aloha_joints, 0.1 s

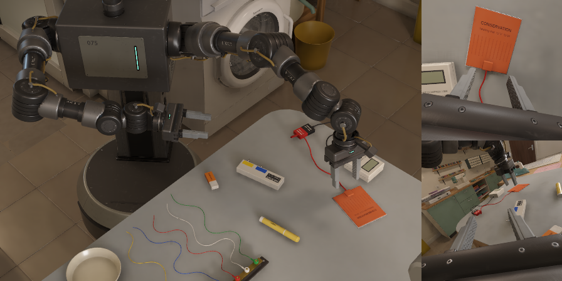R joints 96 -8 -105 92 11 -12 -76, 433 332 118, 4 100 -6, 99 -5 -13, 58. L joints -52 139 -4 42 -39 59 -43, 564 737 60, 18 11 -98, 54 -84 1, 58. Torso joints 498. Camera 1789 487 1402, -71 -7 -70, -8 100 -2
[-0.913, 2.422, -0.067, 0.729, -0.676, 1.029, -0.748, 0.53, 1.683, -0.135, -1.825, 1.613, 0.188, -0.214, -1.327, 0.53, 0.498]

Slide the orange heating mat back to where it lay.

[-0.756, 2.464, -0.091, 0.883, -0.764, 0.988, -0.758, 0.53, 1.683, -0.136, -1.825, 1.613, 0.187, -0.214, -1.326, 0.53, 0.498]
